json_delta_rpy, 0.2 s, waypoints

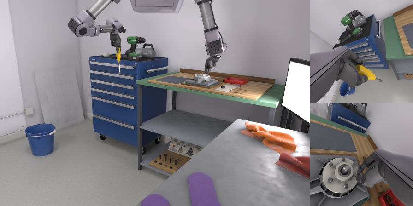R 442 -308 945, 0 7 -100, 90 43 3, 0, tips 15 37 124, 21 55 125, 5 45 65, -12 43 57, -28 39 52. L 321 361 1088, 0 0 -100, -98 -17 0, 20, tips 15 -28 124, 22 -63 125, 5 -62 125, -12 -43 56, -28 -40 50. Base. Camera -1446 -301 1243, 94 20 -29, 21 -98 1

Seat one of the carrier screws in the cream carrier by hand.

{"right": {"position": {"x": -0.7, "y": 0.6, "z": -1.8}, "rotation": {"roll": 0.0, "pitch": 0.2, "yaw": 0.0}, "thumb": {"thumb_x": 1.4, "thumb_y": 6.7, "thumb_z": -1.4}, "index": {"index_x": 0.1, "index_y": -6.0, "index_z": -2.1}, "middle": {"middle_x": 0.0, "middle_y": 0.1, "middle_z": 0.0}, "ring": {"ring_x": 0.1, "ring_y": 0.1, "ring_z": 0.0}, "little": {"little_x": 0.4, "little_y": -0.7, "little_z": 0.6}}, "left": {"position": {"x": -0.1, "y": 0.2, "z": 0.3}, "grip": 0.06, "thumb": {"thumb_x": 5.7, "thumb_y": -38.0, "thumb_z": -16.9}, "index": {"index_x": -2.0, "index_y": 22.2, "index_z": -9.1}, "middle": {"middle_x": 0.0, "middle_y": 16.2, "middle_z": -8.0}, "ring": {"ring_x": 0.1, "ring_y": 0.0, "ring_z": -0.1}, "little": {"little_x": 0.2, "little_y": -0.1, "little_z": -0.1}}, "base": {"forward": 0.0, "left": 0.1, "turn_left": 0.0}}
